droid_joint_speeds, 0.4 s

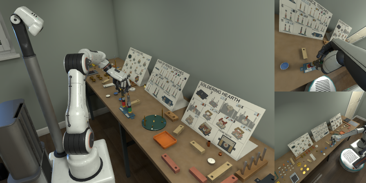R joints -70 24 86 -65 94 79, 385 506 167, -1 0 -100, 89 -45 0, 25, tips 21 43 177, 34 89 178, 9 90 179, -14 58 85, -31 57 76. Torso joints 457. Base. Camera 153 -734 827, 24 85 -48, 95 -30 -7

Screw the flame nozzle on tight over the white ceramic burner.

[0.21, -0.56, 0.76, 0.52, -1.66, -0.94, 0.82, 0.000, 0.000, 0.000, 0.000, 0.000, 0.000, 0.000, -0.001, -0.002, 0.000, 0.000, 0.007, 0.003, -0.005, 0.015, 0.000, 0.000, 0.000, 0.000]
